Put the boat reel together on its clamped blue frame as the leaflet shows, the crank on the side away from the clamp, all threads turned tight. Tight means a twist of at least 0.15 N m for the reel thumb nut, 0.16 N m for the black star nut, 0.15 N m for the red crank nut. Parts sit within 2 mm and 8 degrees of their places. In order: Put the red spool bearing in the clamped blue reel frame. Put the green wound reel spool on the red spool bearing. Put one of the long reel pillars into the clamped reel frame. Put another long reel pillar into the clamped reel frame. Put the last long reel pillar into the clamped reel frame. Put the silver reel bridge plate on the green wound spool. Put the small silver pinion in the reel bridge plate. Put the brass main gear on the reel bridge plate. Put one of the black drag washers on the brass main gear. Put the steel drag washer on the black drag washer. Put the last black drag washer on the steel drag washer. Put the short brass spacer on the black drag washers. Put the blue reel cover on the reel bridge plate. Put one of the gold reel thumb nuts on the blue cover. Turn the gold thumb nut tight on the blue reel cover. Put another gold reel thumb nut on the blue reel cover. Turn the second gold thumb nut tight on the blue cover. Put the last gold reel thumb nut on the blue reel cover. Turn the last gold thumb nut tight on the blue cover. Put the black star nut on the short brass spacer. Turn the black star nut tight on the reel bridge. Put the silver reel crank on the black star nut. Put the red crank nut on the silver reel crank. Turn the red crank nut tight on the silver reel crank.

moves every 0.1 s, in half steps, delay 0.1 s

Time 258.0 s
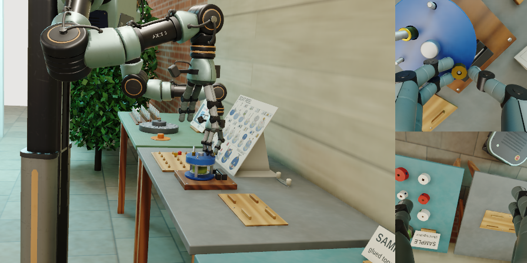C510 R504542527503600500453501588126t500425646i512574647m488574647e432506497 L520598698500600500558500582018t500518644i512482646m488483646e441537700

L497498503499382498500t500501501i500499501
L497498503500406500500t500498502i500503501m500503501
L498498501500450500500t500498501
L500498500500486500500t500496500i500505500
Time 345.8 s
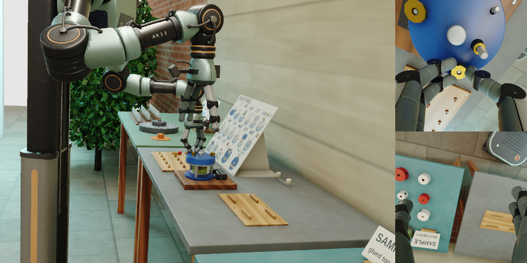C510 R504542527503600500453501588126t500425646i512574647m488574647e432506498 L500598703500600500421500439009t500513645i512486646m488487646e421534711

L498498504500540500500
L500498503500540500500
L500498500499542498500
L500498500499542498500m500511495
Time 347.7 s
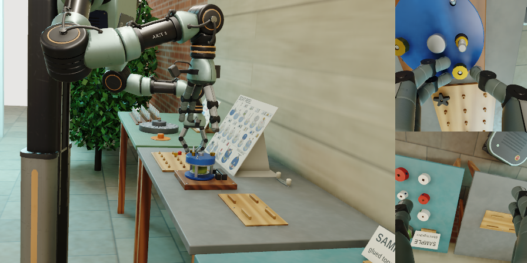C510 R504542527503600500453501588126t500425646i512574647m488574647e432506498 L500598703500600500401500489025t500521645i512478647m488479646e421533711

Lm500502500
hold
Li500501499
hold
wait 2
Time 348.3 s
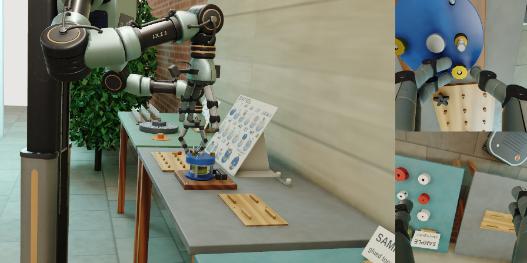C510 R504542527503600500453501588126t500425646i512574647m488574647e432506498 L500598703500600500401500489024t500521645i512480646m488480647e421533711

hold
L498500504i500500501
hold
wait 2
L497500500500470500500i500501500
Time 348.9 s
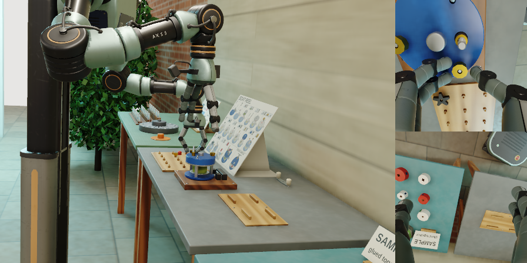C510 R504542527503600500453501588126t500425646i512574647m488574647e432506498 L500598704500600500401500489024t500521645i512480647m488480647e421533711

L499500498500440500500
L499500498500426500500
L500498500500430500500t500496500i500504500m500504500
L498498501500454500500t500500501i500505500m500505500
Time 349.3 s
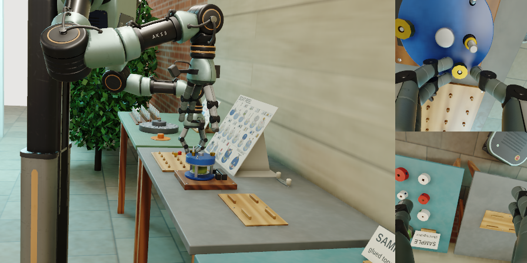C510 R504542527503600500453501588126t500425646i512574647m488574647e432506498 L500598703500600500410500457023t500521645i512481646m488480647e421533711

L498500501500480500500t500501500m500505500
Lt500502500i500505500m500505500
Li500501500m500505500
Lm500505500
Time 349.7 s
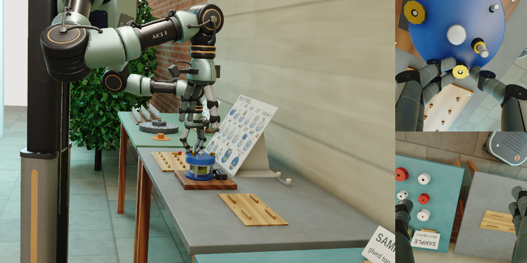C510 R504542527503600500453501588126t500425646i512574647m488574647e432506498 L500598703500600500421500439018t500520645i512485647m488485647e421533711

Li500499500m500505500
Lt500495499i500504499m500503499
Lt500486495i500511496m500510496
L497500500t500479491i500517493m500516492
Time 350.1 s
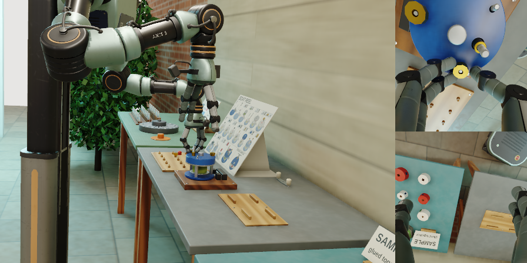C510 R504542527503600500453501588126t500425646i512574647m488574647e432506498 L500598704500600500420500439014t500519645i512486647m488488647e421533711

Lt500480490i500518492m500517492
Lt500480491i500518492m500517492
L497498500500502500500
L497498500500514500500
L496498501500526500500t500481491
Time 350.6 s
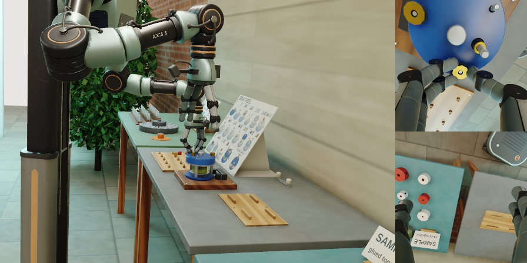C510 R504542527503600500453501588126t500425646i512574647m488574647e432506497 L500598703500600500420500440009t500515644i512488646m488490646e421534711

L497498503500532500500
L498498501500534500500
L497498500500534500500
L497498500500532500500
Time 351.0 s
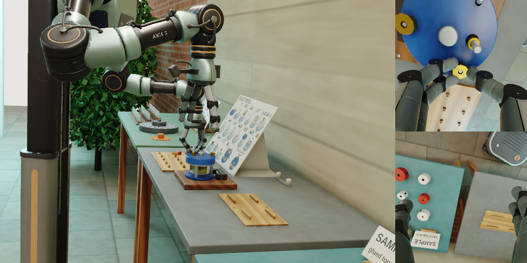C510 R504542527503600500453501588126t500425646i512574647m488574647e432506497 L500598704500600500408500460009t500515644i512488646m488491645e421533711

L497498500500520500500
Li500519492m500513494
L497498497500502500500
hold
